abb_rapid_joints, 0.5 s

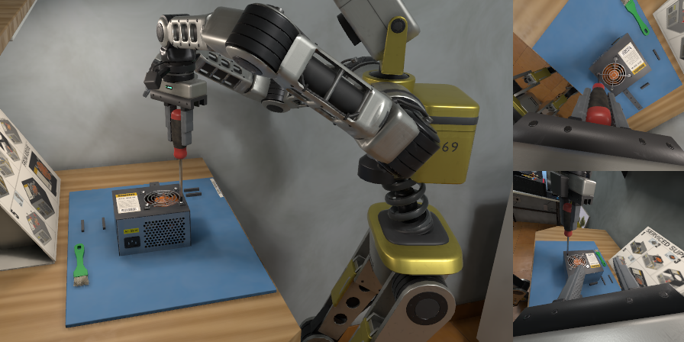R joints 60 43 -34 83 118 -74 98, 532 -144 271, 16 93 -33, 88 2 48, 52. L joints 127 15 -115 84 -53 82 113, 453 47 246, 1 0 -100, 81 -58 1, 29. Torso joints 418. Base. Camera 268 1058 612, 3 -92 -40, -100 -4 2
T_ROB_R: MoveAbsJ [59.9,43.1,-34.4,83.2,117.8,-73.8,98.0], vmax, fine, tool0;
T_ROB_R: g_MoveTo 52.2;
T_ROB_L: MoveAbsJ [127.3,15.0,-115.4,84.1,-52.9,82.0,112.7], vmax, fine, tool0;
T_ROB_L: g_MoveTo 28.8;
Set_torso [417.6];
Set_base [0.0,0.0,0.0];

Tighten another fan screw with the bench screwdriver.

T_ROB_R: MoveAbsJ [60.2,43.0,-34.5,82.8,117.7,-74.0,98.0], vmax, fine, tool0;
T_ROB_L: MoveAbsJ [120.8,17.3,-107.1,84.2,-60.2,86.7,56.1], vmax, fine, tool0;
T_ROB_L: g_MoveTo 18.7;
Set_torso [416.5];
